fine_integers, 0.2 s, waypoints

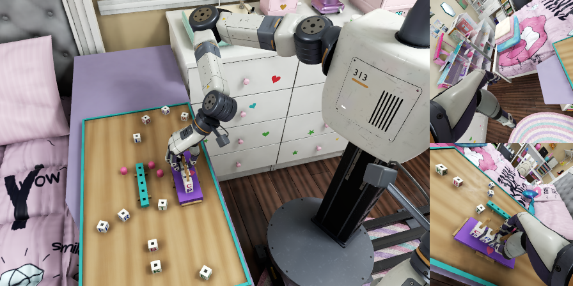R 455 -313 818, 3 -1 -100, 91 -41 3, 18, tips 15 30 124, 21 63 125, 4 63 125, -12 58 121, -28 60 109. L 575 244 1093, 0 0 -100, -100 0 0, 96, tips 15 12 123, 21 -106 124, 4 -106 125, -13 -107 122, -28 -104 102. Base. Camera 779 212 1546, -45 -53 -72, -77 64 1
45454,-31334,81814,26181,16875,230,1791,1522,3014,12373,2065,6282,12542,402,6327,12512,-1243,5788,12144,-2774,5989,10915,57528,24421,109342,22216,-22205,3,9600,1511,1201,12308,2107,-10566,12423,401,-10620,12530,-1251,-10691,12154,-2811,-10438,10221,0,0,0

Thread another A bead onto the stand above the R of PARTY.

45451,-31336,81710,26182,16873,231,1934,1522,2814,12373,2065,6482,12542,402,6527,12512,-1243,5988,12144,-2774,6189,10915,57526,24422,109339,22216,-22205,1,9600,1511,1201,12308,2106,-10566,12423,401,-10620,12530,-1251,-10691,12154,-2811,-10438,10221,5,0,0
